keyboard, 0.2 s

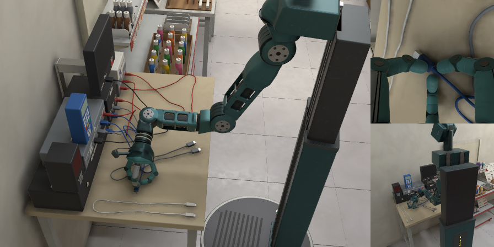R -152 1215 956, -10 87 -48, 16 49 85, 17, tips 0 -17 136, 14 8 136, -14 8 136. Base. Camera 1220, 1 69 72, 100 -1 0

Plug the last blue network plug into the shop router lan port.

> w1 x7 thumb 0 4 0 index -4 -2 1 middle 4 -2 1
